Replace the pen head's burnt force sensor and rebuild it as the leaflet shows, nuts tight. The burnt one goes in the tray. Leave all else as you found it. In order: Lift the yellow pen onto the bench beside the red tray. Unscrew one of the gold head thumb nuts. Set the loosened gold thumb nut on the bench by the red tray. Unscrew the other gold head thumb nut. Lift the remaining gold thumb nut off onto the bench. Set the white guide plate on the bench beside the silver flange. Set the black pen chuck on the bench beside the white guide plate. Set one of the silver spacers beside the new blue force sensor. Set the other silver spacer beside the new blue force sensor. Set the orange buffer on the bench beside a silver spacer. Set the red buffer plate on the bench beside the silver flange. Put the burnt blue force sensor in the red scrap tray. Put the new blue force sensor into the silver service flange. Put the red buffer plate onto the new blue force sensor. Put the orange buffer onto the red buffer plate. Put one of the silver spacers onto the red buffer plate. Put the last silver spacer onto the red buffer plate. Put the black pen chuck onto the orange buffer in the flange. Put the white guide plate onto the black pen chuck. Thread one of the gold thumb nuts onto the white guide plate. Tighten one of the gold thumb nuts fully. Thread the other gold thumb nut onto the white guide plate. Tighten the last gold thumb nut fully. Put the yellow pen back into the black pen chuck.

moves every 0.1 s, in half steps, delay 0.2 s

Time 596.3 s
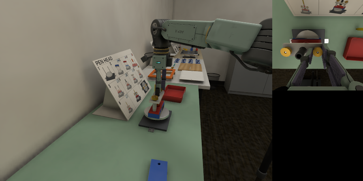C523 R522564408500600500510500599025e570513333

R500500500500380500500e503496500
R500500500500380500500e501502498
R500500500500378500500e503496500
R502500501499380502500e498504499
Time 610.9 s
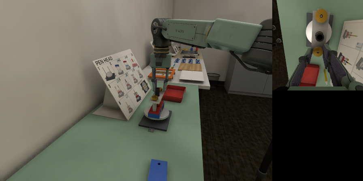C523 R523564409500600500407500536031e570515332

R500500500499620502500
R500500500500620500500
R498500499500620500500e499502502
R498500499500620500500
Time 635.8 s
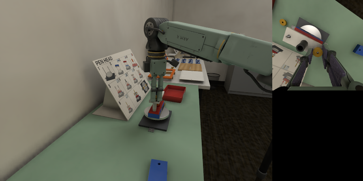C523 R515564387500600500515500401026e574522322

R502500501500490500500
R500498500500450500500
R500498500500406500500
R500498500500384500500
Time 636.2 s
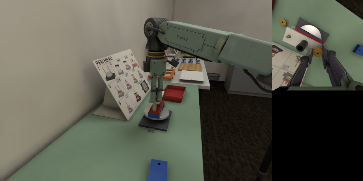C523 R515564387500600500522500402025e574521322

R500498500500382500500
R500498500500378500500
R500498500500380500500
R500498500500378500500e505484504
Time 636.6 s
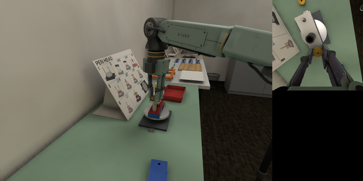C523 R515564387500600500588500452025e576516322

R500498500500380500500e502496501
R500498500500380500500
R500498500500382500500e500500500
R500498500500380500500
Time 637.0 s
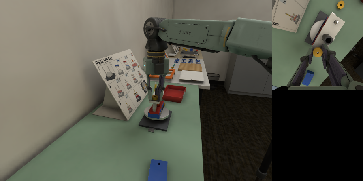C523 R515564387500600500592500539025e577513323

R500498500500380500500e498504499
R500498500500380500500e498504499
R502498501500380500500e501500498
R502498501500378500500e500500500
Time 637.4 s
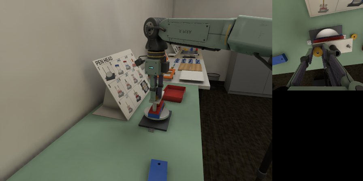C523 R515564387500600500528500596025e577513323

R502498501500382500500e503496500
R502498501500382500500e501502498
R502498501500380500500
R502498501500382500500e498504499
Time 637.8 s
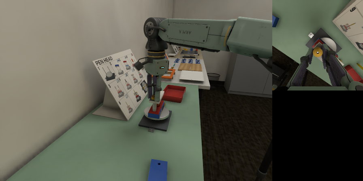C523 R515564387500600500441500581025e577513323

R502498501500382500500
R502498501500382500500e506482505
R502498501500386500500
R502498501500430500500
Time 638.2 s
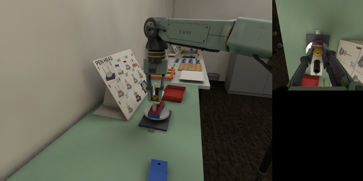C523 R515564387500600500400500506025e578511323

R502498501500474500500
hold
hold
R502498501500502500510
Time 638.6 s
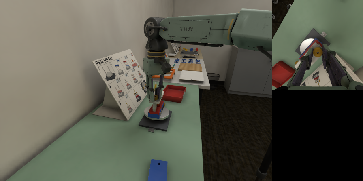C523 R515564387500600500407500463025e579509324

R502498501500502500506
hold
hold
R498502499500508500500
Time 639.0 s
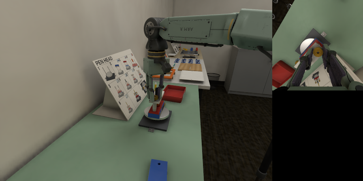C523 R515564388500600500407500463031e579509324

R498502499500550500500
R500500500500594500500
R500500500500616500500
R500500497500618500500
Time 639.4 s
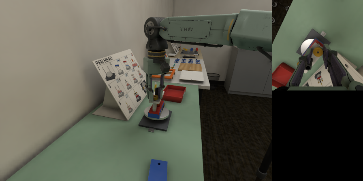C523 R515564387500600500401500488031e578512323

R498500499500620500500
R498500499499620502500
R500502500499618502500e488534496
R500500500500622500500
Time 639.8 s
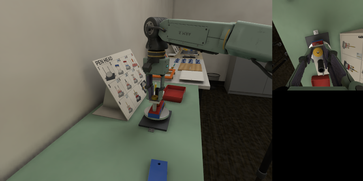C523 R515564387500600500428500569031e576518322

R500500500498620499500
R500500500498620499500e499500502
R499500502500620500500
R498500499500620500500
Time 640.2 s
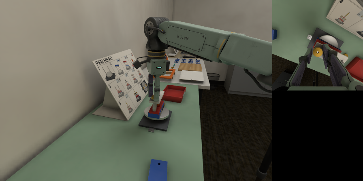C523 R515564387500600500498500600031e574523322

R500502500500620500500e503496500
R499500502500620500500e504488501
R499498502500620500500
R500500500500618500500e498504499
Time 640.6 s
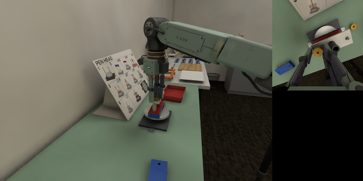C523 R515564387500600500584500554031e574522322

R500502500500620500500e504492498
R502500501500618500500
R502500501500620500500e500500500
R499500502500620500500e502494501
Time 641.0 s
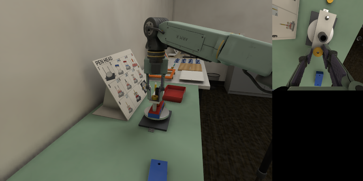C523 R515564387500600500595500468031e574523322

R500498500500622500500
R502500501500612500469e497506500
R500502500500568500500
R500500500
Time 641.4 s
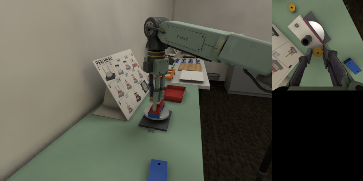C523 R515564387500600500535500406031e574523322

R500500500500504500500
hold
hold
R500500500500492500500
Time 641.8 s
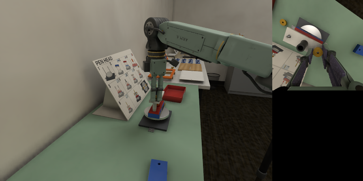C523 R515564387500600500515500401025e574523322

R500500500500450500500
R500500500500404500500
R500500500500386500500
R500500500500382500500e512466504
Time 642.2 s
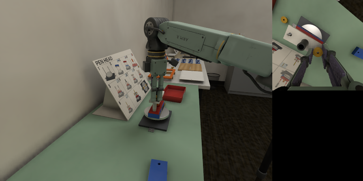C523 R515564387500600500540500408025e574521322

R500500500500380500500
R500500500500378500500
R500500500500378500500e506482502
R500500500500382500500e500498500
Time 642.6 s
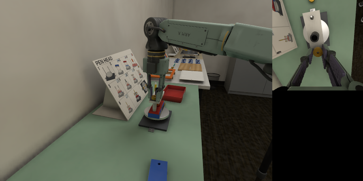C523 R515564387500600500596500473025e577514323

R500500500500380500500
R500500500500378500500e501502498
R500500500500380500500
R502500501500380500500e501500498
